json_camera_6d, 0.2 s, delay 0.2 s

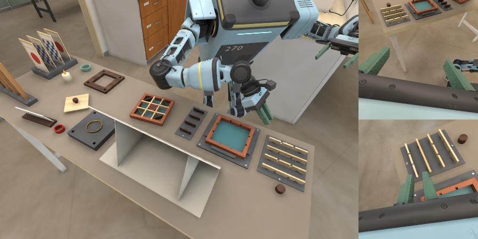R 333 -1 682, 56 80 21, -63 57 -52, 18. L 680 -264 809, -71 70 6, -48 -54 69, 110. Base. Camera 623, 1 -66 -75
{"right": {"position": [0.333, -0.001, 0.682], "rotation": [0.539, -0.159, -0.827, -0.631, 0.575, -0.521], "gripper": 0.018}, "left": {"position": [0.680, -0.264, 0.809], "rotation": [-0.518, -0.461, -0.720, -0.475, -0.544, 0.691], "gripper": 0.110}, "base": [0.000, 0.000, 0.000]}

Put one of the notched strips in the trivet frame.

{"right": {"position": [0.393, 0.048, 0.693], "rotation": [0.614, -0.215, -0.760, -0.497, 0.642, -0.583], "gripper": 0.018}, "left": {"position": [0.680, -0.264, 0.808], "rotation": [-0.518, -0.462, -0.720, -0.475, -0.544, 0.691], "gripper": 0.110}, "base": [0.000, 0.000, 0.000]}
